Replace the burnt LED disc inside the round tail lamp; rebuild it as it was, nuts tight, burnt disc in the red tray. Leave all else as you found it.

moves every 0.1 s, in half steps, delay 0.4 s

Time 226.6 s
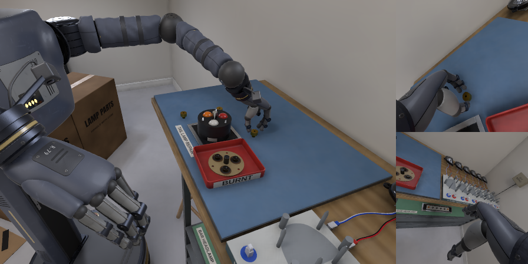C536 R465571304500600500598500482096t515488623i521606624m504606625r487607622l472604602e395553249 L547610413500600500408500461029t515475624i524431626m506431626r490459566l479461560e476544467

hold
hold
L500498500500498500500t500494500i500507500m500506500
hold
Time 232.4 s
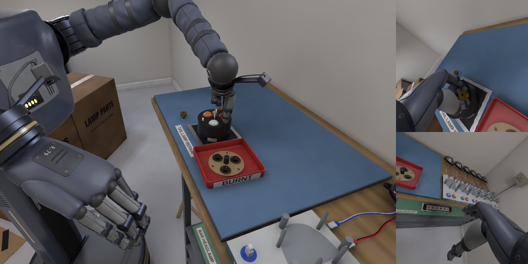C536 R465571304500600500598500482096t515488623i521606624m504606625r487607622l472604602e395553249 L521597411500600500472500404017t516470624i524438626m506438625r490458556l478458551e476520450

L500500500498602499500
L499500502500602500500e461512579
L500500500500594500500
L500500500498584499500
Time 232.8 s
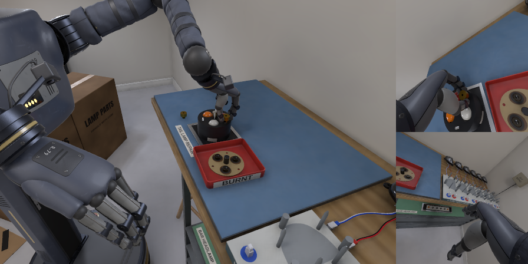C536 R465571304500600500598500482096t515488623i521606624m504606625r487607622l472604602e395553249 L521597411499600500413500450017t516470624i524438626m506438625r490457556l478458551e471518467

L500500500498578499500e480512535
L500500500500572500500
L502500501500566500500
L502500501498564499500
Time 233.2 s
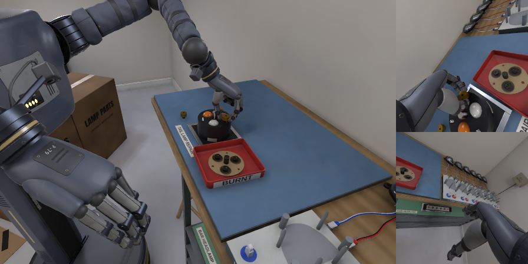C536 R465571304500600500598500482096t515488623i521606624m504606625r487607622l472604602e395554249 L521597411499600501402499522017t515470624i524438626m506438625r490457556l478458551e463521484

L502498501498566499500
L500500500501568498500
L500500500501570498500
L500500500500580500500
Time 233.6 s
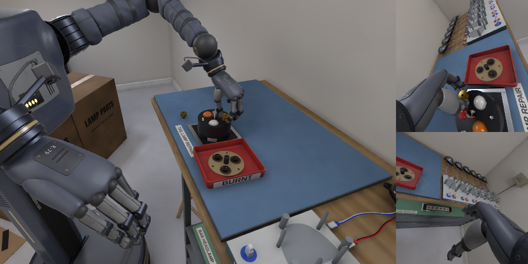C536 R465571304500600500598500482096t515488623i521606624m504606625r487607622l472604602e395553249 L521597411499600501427499568017t515470624i524438625m505438625r490457556l478458551e460524490

L503500499500590500500
L503500499500598500500e546528434
L501500498500602500500
L501500498501604498500e546510407
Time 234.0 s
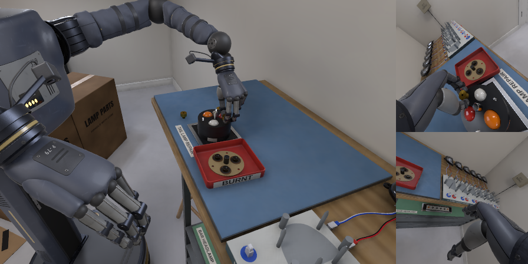C536 R465571304500600500598500482096t515488623i521606624m504606625r487607622l472604602e395553249 L521597411500600501468499595017t515470624i524438625m505438625r490457556l478458551e462534490

L501500498501606498500
L500500500501606498500
L500500500503602499500e530504391
L499500497503586499500
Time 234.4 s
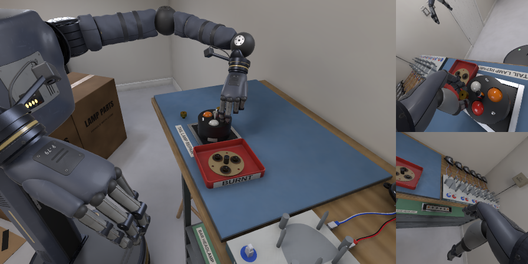C536 R465571304500600500598500482096t515488623i521606624m504606625r487607622l472604602e395554249 L522597411500600500537500593017t515470624i524438626m505438625r490457556l478458551e471541478

L499500497503564499500
L500500500503536499500
Lt499483495i498510497m500505498
hold
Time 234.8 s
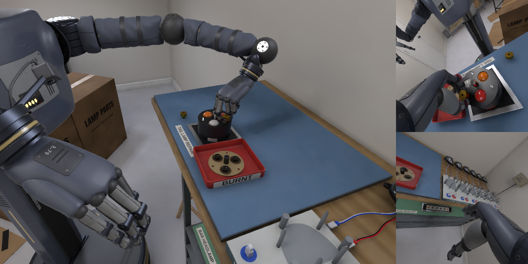C536 R465571304500600500598500482096t515488623i521606624m504606625r487607622l472604602e395553249 L522597411500600498591500542016t515469624i524438626m505438625r490457556l478458551e479543456

Lt499489497i499507498m500503499
Lt499491497i499506498m500503499
Lt500496499i500502499m500501499
L500500500502498501500t500501500i500499500m500500499
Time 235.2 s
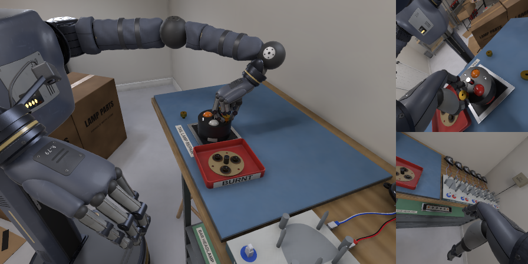C536 R465571304500600500598500482096t515488623i521606624m504606625r487607622l472604602e395553249 L522597411500600499599500513016t515470624i524438626m506439625r490457556l478458551e480543448

L500500500502484501500t500502500i500498500m500498500e497496510
L500500500500468500500t500503500i500497500m500497500
L499500502500438500500t500503500i500496500m500496500
L499500502500408500500i500496500r500501501l500500501e481496592
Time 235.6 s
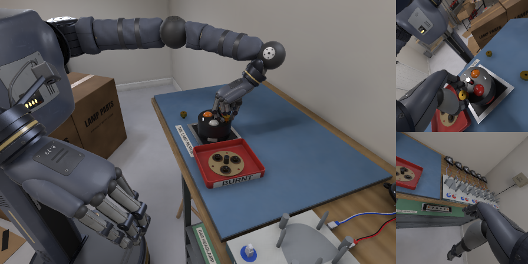C536 R465571304500600500598500482096t515488623i521606624m504606625r487607622l472604602e395553249 L522597411500600499599500513018t515470624i525437625m506438625r490457556l478458551e480543448

L500498504500392500500i499498500m500498500r500502503l500501504
L498498504498390499500r500503504l501503504
L497498501498390499500m501499500r500501506l500501504e451488612
L498496499498390499500r500501505l500500503
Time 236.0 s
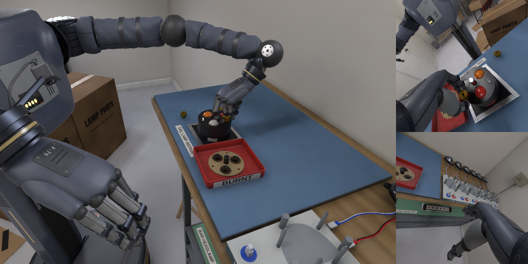C536 R465571304500600500598500482096t515488623i521606624m504606625r487607622l472604602e395553249 L522597410500600500593500538024t515473624i525434626m506434625r490457556l478458551e479543454

L498496499498392499500r500501503l500500503e449470581
L498498499498398499500r500500502e456458558
L500498500498410499500r500500502l501500502e466446534
L498498499498424499500
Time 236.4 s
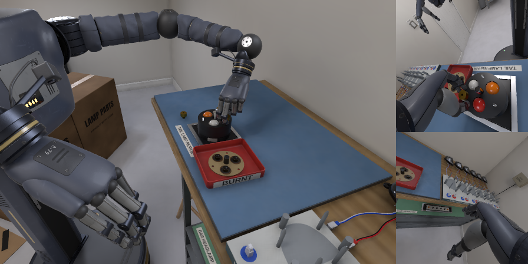C536 R465571304500600500598500482096t515488623i521606624m504606625r487607622l472604602e395553249 L522597411500600501538499593027t515475624i524432626m506432625r490460561l478461555e472541477

L498498499500434500500
L498500499499436502500r500500501l500501501
L498500499499438502500e497472492
L498500499500438500500e502498496
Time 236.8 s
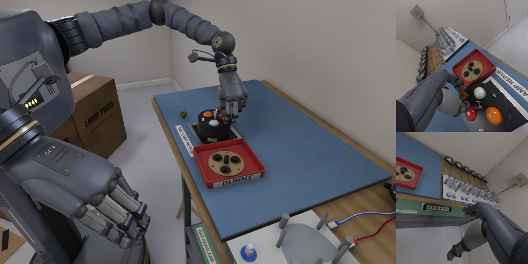C536 R465571304500600500598500482096t515488623i521606624m504606625r487607622l472604602e395553249 L522597411500600501465499594028t515475624i524432626m507432625r490460565l478461558e462532490

L500500500500438500500e508520497
L503500499500426500500e518538491
L502500501500408500500e531536471
L503500499500396500500
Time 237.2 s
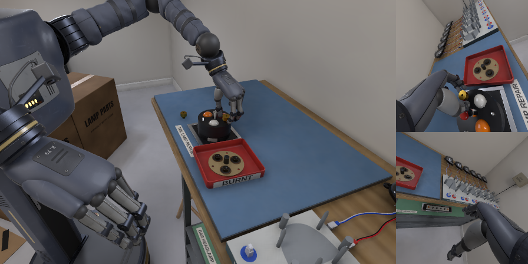C536 R465571304500600500598500482096t515488623i521606624m504606625r487607622l472604602e395553249 L521597411499600500426499568028t515475624i524432626m507432625r490460566l479461560e460524490

L502498496500392500500
L501500498502390501500e548492408
L500500500502388501500e543486401
L500500500502388501500
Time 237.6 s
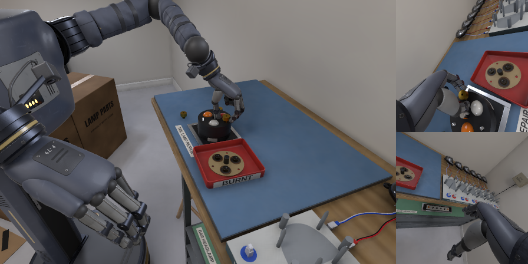C536 R465571304500600500598500482096t515488623i521606624m504606625r487607622l472604602e395554249 L521597411499600500402499518028t515475624i524432626m507432625r490460566l478461560e464530487

L500500500502390501500e530504407
L498502499501390503500e523498408
L498500499501390503500e515486411
L500500500501390503500e508484416
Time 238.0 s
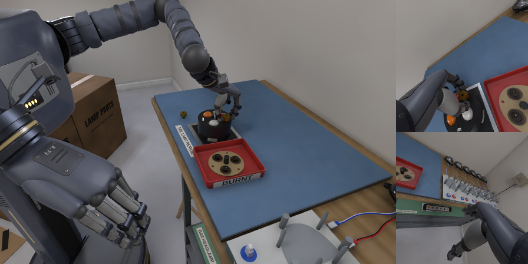C536 R465571304500600500598500482096t515488623i521606624m504606625r487607622l472604602e395553249 L522597411500600499419499442028t515475624i524432626m507432625r490460566l478461560e473528470

L501498498500392500500e506496429
L501498498500406500500
L499500502502426501500e504516466
L501502503500454500500e500498475
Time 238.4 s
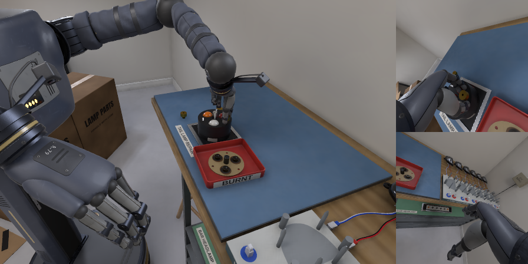C536 R465571304500600500598500482096t515488623i521606624m504606625r487607622l472604602e395553249 L521597411500600499487499401028t515475624i524432626m507432625r490460566l478461560e478528451

hold
L496502498498496499500m499498501
hold
Lt500499500i500501500m498498501
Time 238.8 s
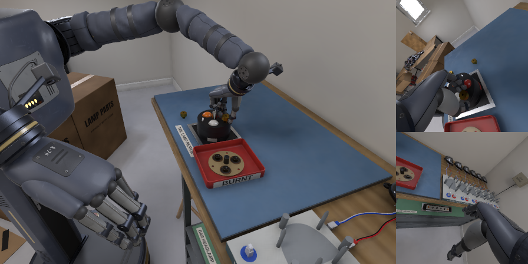C536 R465571304500600500598500482096t515488623i521606624m504606625r487607622l472604602e395553249 L522597411500600500554500416027t515475624i524432626m507433625r490460566l478461560e479529440

Lt500495500i500506500m499499501
L497504501500504500500
Lt500495500i500506500m500499500
Lt500496500i500501500m500498500
